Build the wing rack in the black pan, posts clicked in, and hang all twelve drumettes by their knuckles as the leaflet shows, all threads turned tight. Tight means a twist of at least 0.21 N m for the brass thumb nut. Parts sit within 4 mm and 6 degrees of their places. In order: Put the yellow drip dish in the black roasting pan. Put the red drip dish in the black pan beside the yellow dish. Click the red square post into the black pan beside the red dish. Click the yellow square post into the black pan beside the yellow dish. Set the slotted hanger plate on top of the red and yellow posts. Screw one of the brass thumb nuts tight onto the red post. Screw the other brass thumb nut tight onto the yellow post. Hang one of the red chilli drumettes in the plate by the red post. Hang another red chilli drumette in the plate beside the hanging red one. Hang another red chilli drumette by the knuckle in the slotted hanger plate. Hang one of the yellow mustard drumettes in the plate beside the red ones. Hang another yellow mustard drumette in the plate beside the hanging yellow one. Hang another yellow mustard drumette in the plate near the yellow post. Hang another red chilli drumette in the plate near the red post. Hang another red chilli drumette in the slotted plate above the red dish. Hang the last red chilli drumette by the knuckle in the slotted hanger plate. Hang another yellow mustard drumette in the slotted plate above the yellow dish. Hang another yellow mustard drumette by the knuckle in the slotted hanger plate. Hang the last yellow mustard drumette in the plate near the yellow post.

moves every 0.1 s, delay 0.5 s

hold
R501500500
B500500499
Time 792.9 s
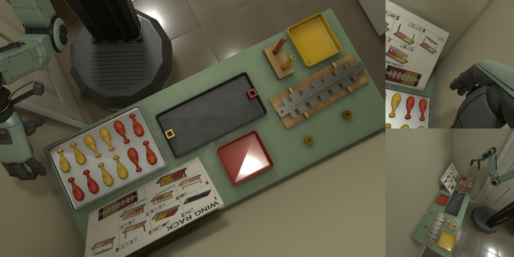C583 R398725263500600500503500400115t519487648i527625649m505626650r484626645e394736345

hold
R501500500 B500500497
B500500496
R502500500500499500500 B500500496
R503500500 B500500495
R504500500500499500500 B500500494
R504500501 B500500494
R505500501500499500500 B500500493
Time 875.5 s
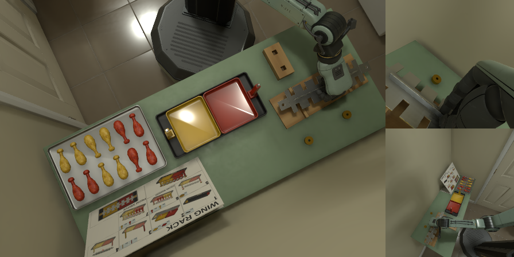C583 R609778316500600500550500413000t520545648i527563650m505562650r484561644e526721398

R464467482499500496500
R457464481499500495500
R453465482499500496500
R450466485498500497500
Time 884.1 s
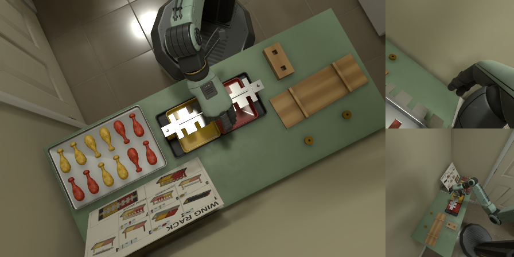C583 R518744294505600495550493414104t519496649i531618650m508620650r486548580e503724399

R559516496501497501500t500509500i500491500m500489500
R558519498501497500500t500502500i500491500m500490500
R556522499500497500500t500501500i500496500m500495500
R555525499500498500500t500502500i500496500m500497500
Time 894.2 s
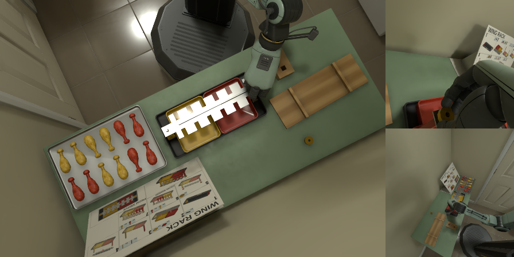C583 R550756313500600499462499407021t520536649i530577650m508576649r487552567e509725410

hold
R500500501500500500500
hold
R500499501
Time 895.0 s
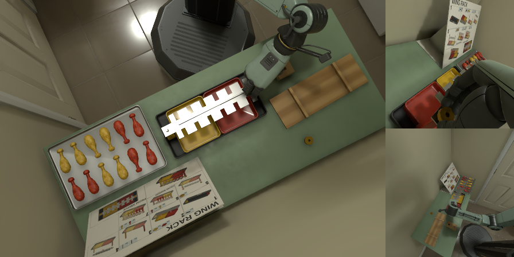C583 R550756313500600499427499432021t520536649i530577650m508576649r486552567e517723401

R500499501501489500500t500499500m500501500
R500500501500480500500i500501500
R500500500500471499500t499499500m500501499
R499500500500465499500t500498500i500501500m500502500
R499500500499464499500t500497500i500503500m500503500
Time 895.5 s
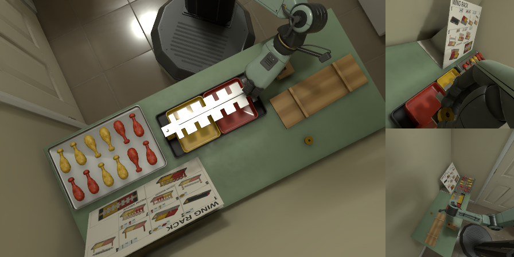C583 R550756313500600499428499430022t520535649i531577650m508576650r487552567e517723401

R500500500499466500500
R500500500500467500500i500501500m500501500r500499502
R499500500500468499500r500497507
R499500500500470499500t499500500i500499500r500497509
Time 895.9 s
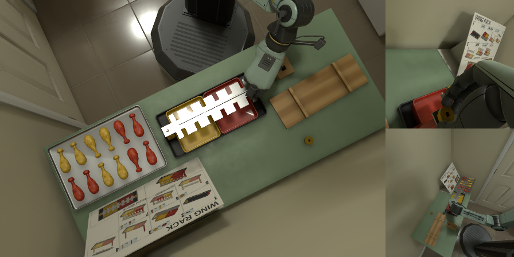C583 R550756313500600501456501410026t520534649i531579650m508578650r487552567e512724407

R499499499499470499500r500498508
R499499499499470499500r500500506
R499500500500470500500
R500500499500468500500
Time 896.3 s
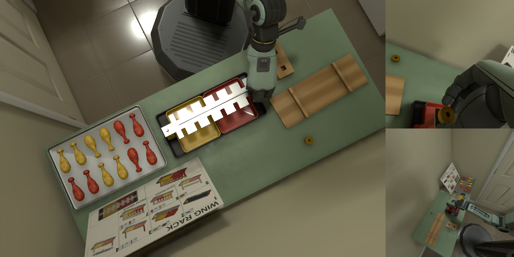C583 R550756313499600501507501400030t520531649i531582650m508580650r487551568e506725414

R500500499500467500500m501500500r500500501
R499501499501465500500
R499501499501463500500
R500500499501462500500
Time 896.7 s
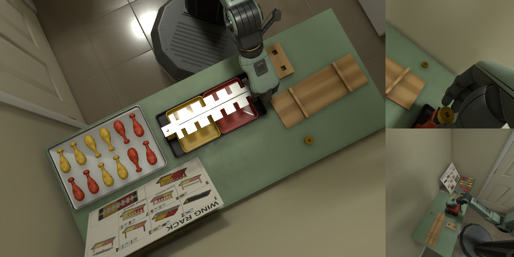C583 R549755313500600500551500414030t519531649i531581650m508580650r487548578e505725415

R500500500501463501500
R500500500500467501500
R500500499501473500500
R500500500501484500500
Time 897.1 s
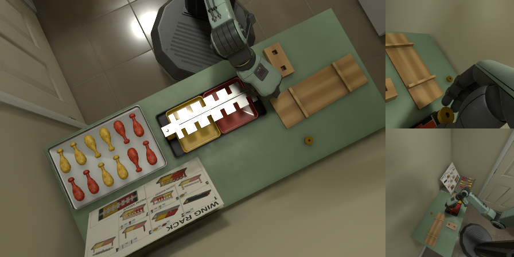C583 R549756313500600500587500451030t519531649i531581650m508580650r487549580e506725406

hold
hold
hold
Rt500505500i500496500m500497500
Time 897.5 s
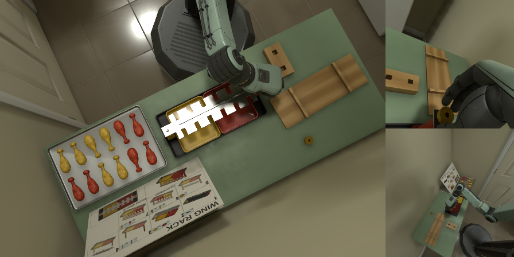C583 R549756313500600499600500501030t519531649i531581650m509580650r487549580e508722391

R499500499500502500500t500506500i500494500m500495500
R499500499500504500500t500506500i500494500
R500500500500507500500t500502499i500498499m499500500
R500500501500515500500t500505498i499497499m499498499r500500499
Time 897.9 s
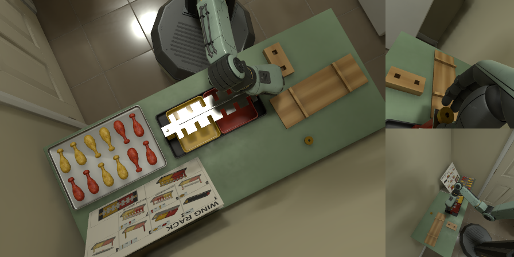C583 R549756313500600500599500510030t519531649i531581650m509580650r487549580e508720386

R500500501500524500500t501509497i499496498m500497498r500500497
R500500501500531500500t502512497i499494498m500495498r500500496
R500500501500536500500
R500500501500537500500m500496499r500500497
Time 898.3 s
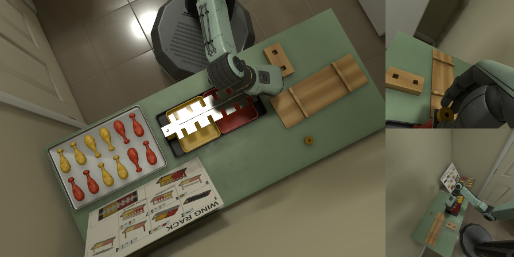C583 R549755312500600500600500506024t519535649i531577651m509577650r487549580e508721387

R500500501499537500500r500500497
R500500501499535501500t503510498r500500497
R500500501499533501500r500501497
R501500500500532500500r500501497
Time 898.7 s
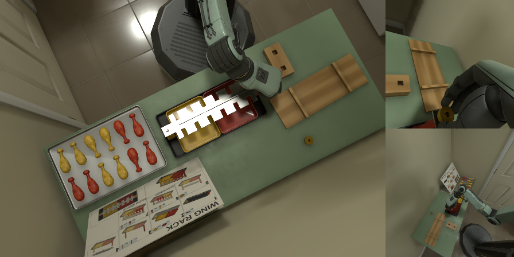C583 R549756313500600501595500467022t518536648i531577650m508577649r487549576e507723397

R501500501500532500500
R501500501499531500500r500501497
R501500500499531501500
R501500500500531501500
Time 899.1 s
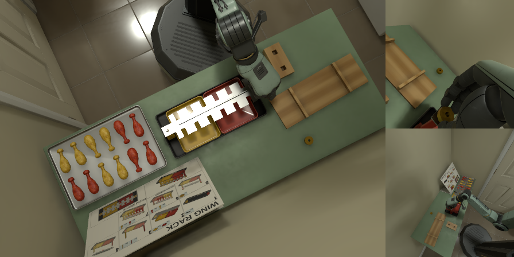C583 R549756313500600501564501423022t518536648i531577650m508577649r487549573e506725411

R501500500500532500500t503510498r500501499
R501500500500534500500
R501500500500535500500
R501500500501536501500
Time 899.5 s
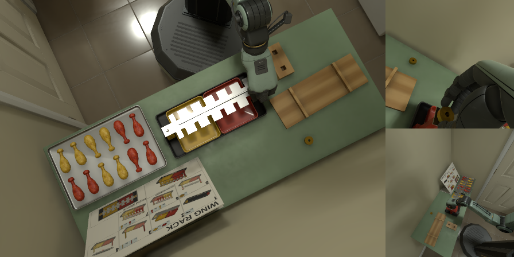C583 R549756313500600500520500402022t518536649i531577650m508577649r487550569e505725416

R501500500501534501500
R501500500501530501500
R501500500501520500500
hold
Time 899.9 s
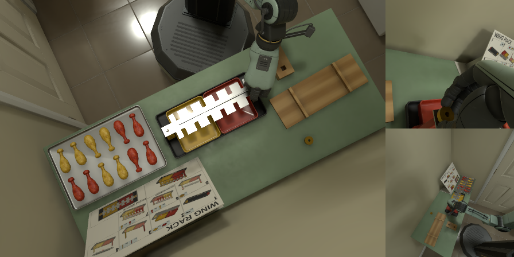C583 R550756313500600500471500404022t519536649i531577650m508577649r487551568e507725412

hold
Rt504510498
R500500500500500500500t503507498i499495499m500498499
Rt503507498
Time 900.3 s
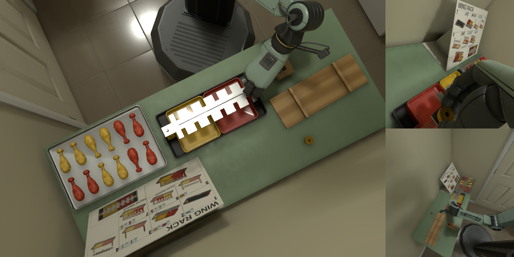C583 R550756313500600500430500429022t519536649i531577650m508577650r487551568e515724403

Rt502505499i499497499
R500500500500498500500t500501500i500499500m500499500
R501500500500493500500t500500501i500501500m500501500
R500500500500484500500t500499500
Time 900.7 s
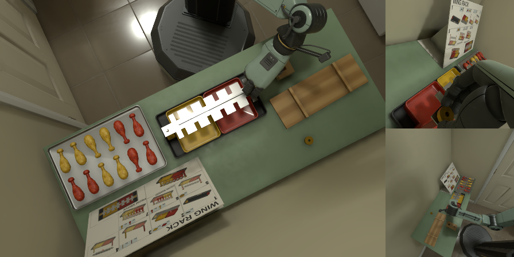C583 R550756313500600500428500431022t519536649i531577650m508577650r487551568e517723401

R500500500500475500500i500501500m500501500
R500500500500467500500t500499500i500501500m500501500
R499500500500464500500t500498500i500502500m500503500
R499500500500465500500i500501500
R499500500500467499500t500498500m500501500r500499501
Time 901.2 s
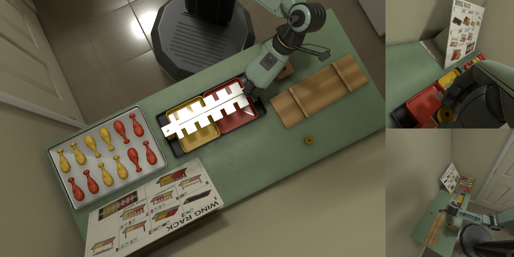C583 R550756313500600500431500428024t519535649i531578650m508577650r487551568e516723402

R499500500499468499500r500498506
R499500500499469499500r500497508
R499500500500470499500r500498508
R499500499500470500500r500500506
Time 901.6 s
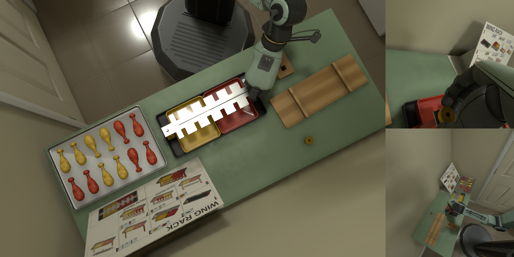C583 R550756313499600501471501404027t519533649i531580650m508580650r487551568e509725410

R500500499500470500500
R500500499500469500500r500500502
R499500500500468500500
R499500500501466500500
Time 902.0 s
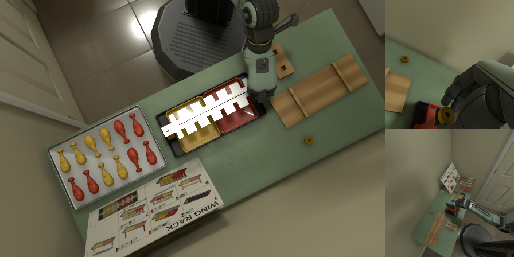C583 R550756313499600500520500402030t519532649i531580650m508581650r487549573e505725416

R499500499501464500500
R500500498501462500500i499500500
R500500499501462500500
R500500499501465500500
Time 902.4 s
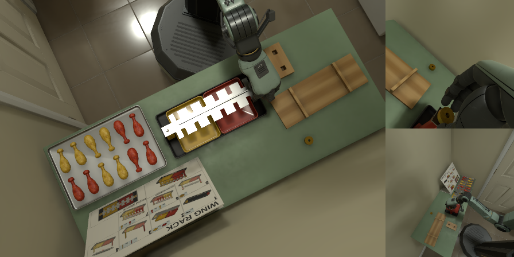C583 R550756313499600500562500421030t519532649i531580650m508581650r487549579e506725412

R500500500501469500500
R500499500501479500500
hold
hold
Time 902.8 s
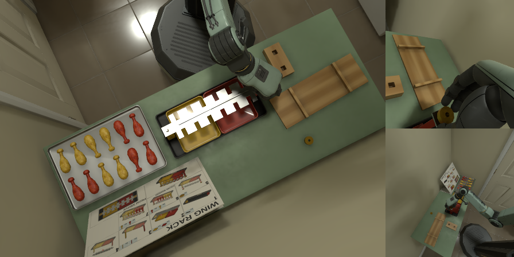C583 R549756313499600500594500465030t519532649i531580650m508581650r487548579e507724400

R500500501500500500500
hold
Rt501504500i500497500m500498500
Rt501507500i500495500m500495500
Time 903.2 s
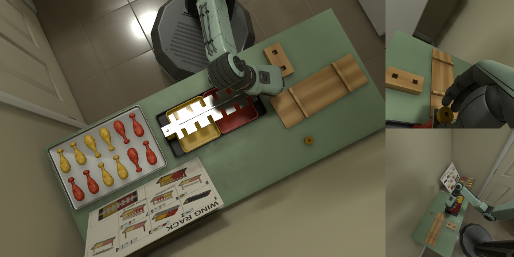C583 R549756312500600500600500509030t519532649i530580650m508581650r487548579e508721387

R499501500500501500500i500494500
R499501500500504500500t500501500i500499500m500495500
R500501500500508500500t500503499i500498499m500499500
R500501501500516500500t501507498i500496499m500498499r500500499
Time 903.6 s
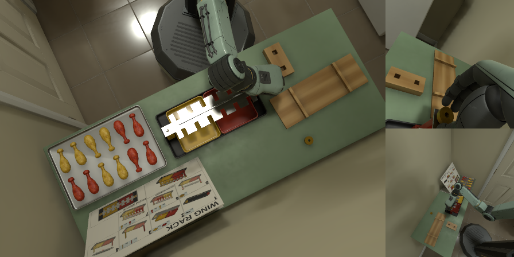C583 R549756313500600500599500510030t519532649i530580650m508581650r487548579e508720386

R500500501500525500500t501512497i499494498m500497498r500500497
R500500501500532500500t502513497i499493499m500495498r500500496
R500500501499536500500
R500500501499537500500i499494498r500500497
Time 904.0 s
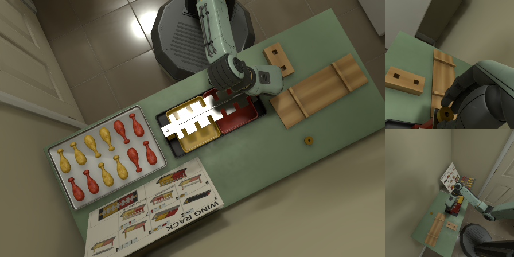C583 R549756312500600500600500508023t519535650i531578651m508577650r487548579e508721387

R501500501500537500500t503512497r500500497
R501500500500535500500r500500497
R501500500499533500500r500501497
R501500501499532501500r500501497
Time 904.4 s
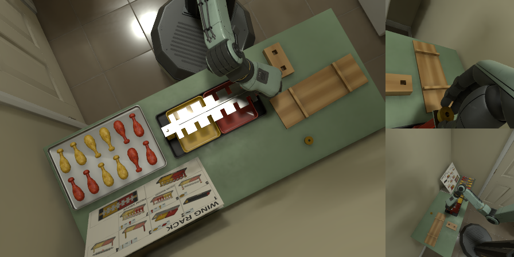C583 R549756313500600501596500473021t518536649i531577650m508577650r487548577e507723397

R501500501499531501500
R501500500499530500500t503512497r500501497
R501500500500530500500
R501500500500531500500
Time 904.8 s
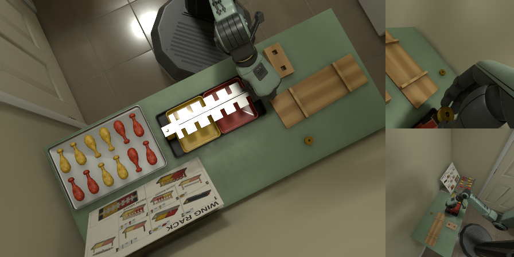C583 R549756313500600501567501426021t518536649i531577650m508576650r487548573e506725411

R501500500500532501500r500502499
R502500500500533501500
R502500500500535500500
R501500500501537500500
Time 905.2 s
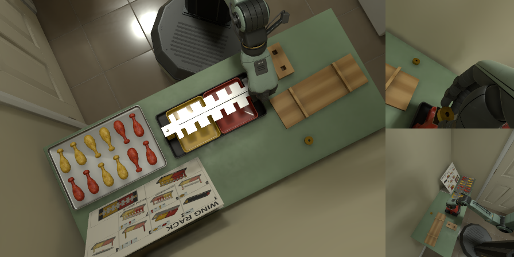C583 R549756313500600500526500403021t519536649i531577650m508576650r487550570e505725416

R501500500501534501500
R502500499501530501500
R502500500501520501500
R501500500
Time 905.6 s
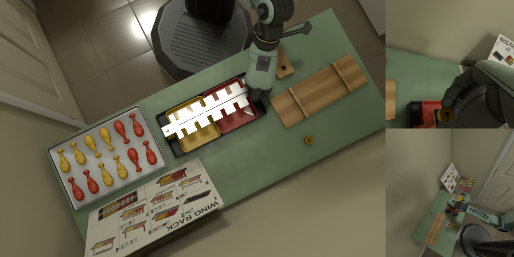C583 R550756313500600500478500403021t519536649i531577650m508576650r487552567e507725412

Rt504512497
R501500500500500500500
Rt504509498m499496498
Ri499495499
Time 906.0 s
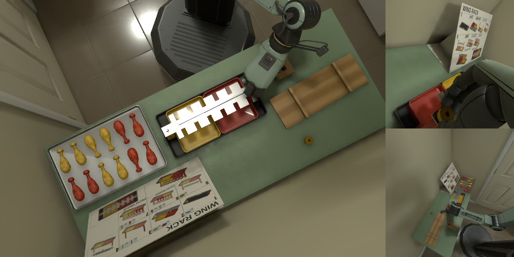C583 R550756313500600499433500426021t519536649i531577650m508576650r487552567e515724403

hold
R500500500501498500500t501504499i500498499m500498499
R500500500501496500500t499500500i500500499m501500500
R501500499500489500500t500499500i500501500m501501500
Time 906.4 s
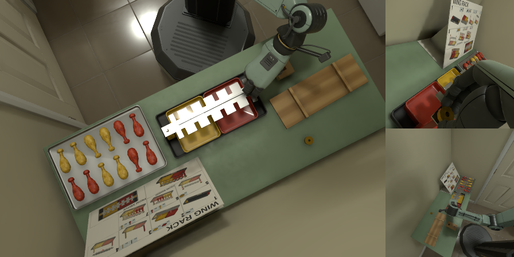C583 R550756313500600499428500431021t519537649i531577650m508577650r487552567e517723401

R500500500500479500500
R499500500500471500500t500499500i500501500m500501500
R499500500500465500500t500498500i500502500m500502500
R500500501500464500500t500497500i500503500m500504500
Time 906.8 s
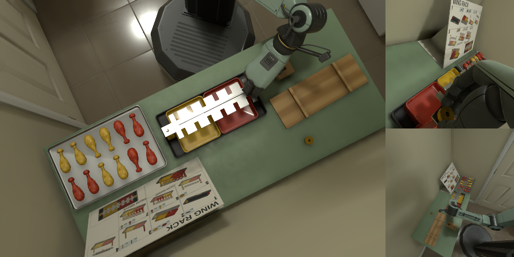C583 R550756313500600500428500430022t519536649i531577650m508577649r487552567e517723402

R499500501500466499500i500502500m500503500
R499500500499467499500m500501500r500498505
R499500499499469499500m500499500r500499506
R499500500500470500500r500499506
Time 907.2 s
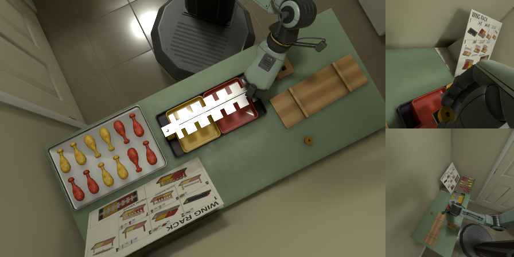C583 R550756313500600500451500413026t519534649i531579650m508578650r487552567e512724407

R500500500500470500500r500499506
R500500499500470499500r500498505
R499500499500469499500r500498505
R499500499500468500500
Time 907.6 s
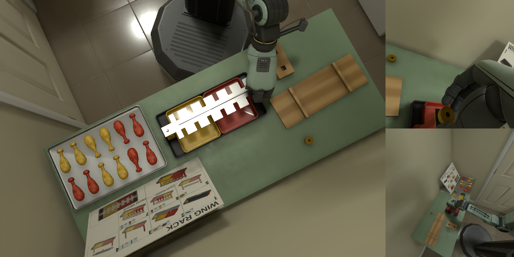C583 R550756313500600500502500400031t519531649i531581650m508582650r487551569e505725415

R499500500500467500500
R499500499500465500500
R499501499501463500500
R500500499501462500500
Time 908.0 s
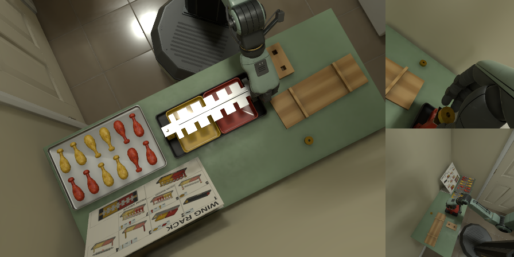C583 R550756313500600500547500412031t519531649i531581650m508581650r487549577e505725415

R500500499501463500500
R500500500501467501500
R500500500501474501500
R500500500501485500500
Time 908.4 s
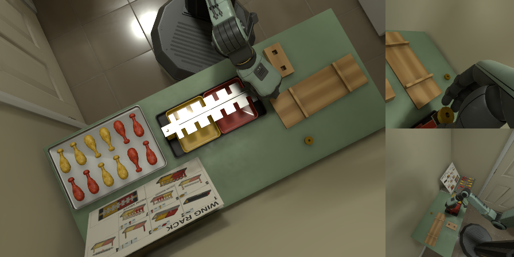C583 R549756313500600499584500446031t519531649i531581650m508581650r487548580e506725406

hold
hold
hold
hold
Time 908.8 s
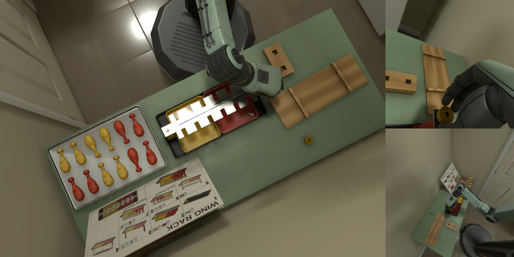C583 R549756312500600499600500498031t519531649i531581650m508581650r487548580e508722390

hold
hold
hold
Rt500504499i500498500m500498500
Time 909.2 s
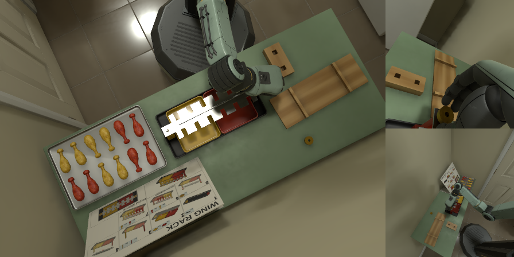C583 R549756312500600500599500511031t519531649i531581650m508581650r487548580e508720386

R500500500499502501500t500507499i500495500m500495500
R500500500499504501500
R500500500500507500500t500499500i500498500m500495500
R499500500500516499500t501501500i499499500m500499500
R499500501500524500500t501506498i499497499m500498498r500501498
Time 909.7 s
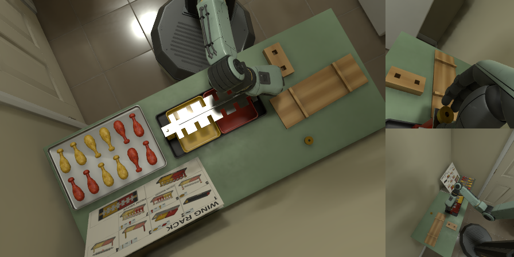C583 R549756312500600500599500511031t519531649i531581650m508581650r487548580e508720386

R500501501500531500500t502511497i499495498m500498498r500500496
R500500501500535500500m500496498
R500500501499537500500r500500496
R501500501499537500500i499495499r500500497
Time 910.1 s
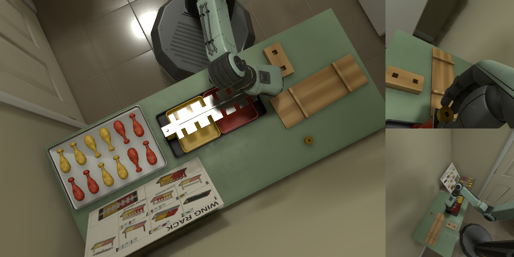C583 R549756312499600500600501504024t519534649i531578650m508577650r487548580e508721388

R501499501499536500500r500500497
R501500501499534500500r500501497
R501500501499532500500
R501499500499530500500r500501497
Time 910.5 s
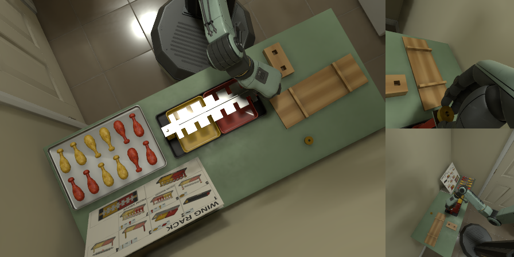C583 R549756312500600501592501461022t519536648i531578650m508576649r487548576e507724400

R501500500500530500500
R502500500500531500500r500501497
R502500500499531501500
R501500500500532501500
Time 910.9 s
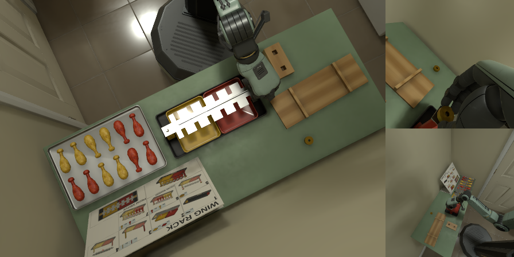C583 R549756313500600501558501419022t519536648i531577650m509576649r487549572e505725413

R501500500500533500500r500501499
R502500499500535500500
R502500499500536501500
R502500499500535501500
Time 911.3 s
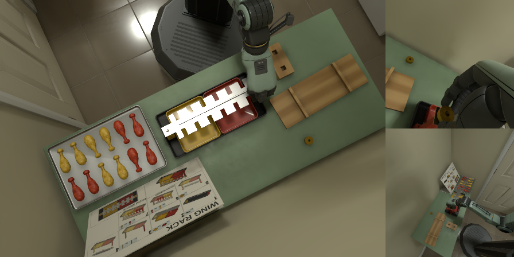C583 R549756313500600500515500401022t519536648i531577650m509576649r487550569e505725416

R502499499501531500500
R501499499501521500500
R501500499501509501500
hold
